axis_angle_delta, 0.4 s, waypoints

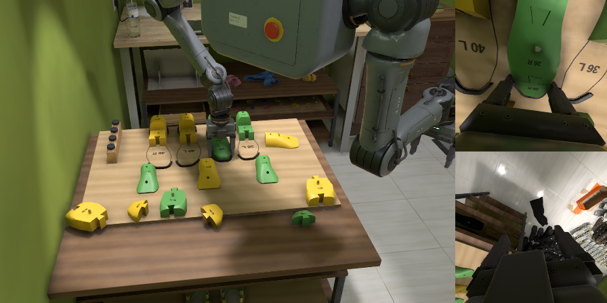R 425 -277 162, 0 0 -100, 0 -100 0, 94. L 155 336 37, 0 0 -100, 76 -65 0, 70. Base. Camera -768 -568 892, 61 57 -55, 68 -73 -1

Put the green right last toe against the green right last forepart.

right position: 0.0 0.0 -0.1
left position: 0.0 0.0 -0.1; rotation: -0.32 -0.08 -0.94 0.6; gripper: 8.5
base: 0.0 0.0 0.0
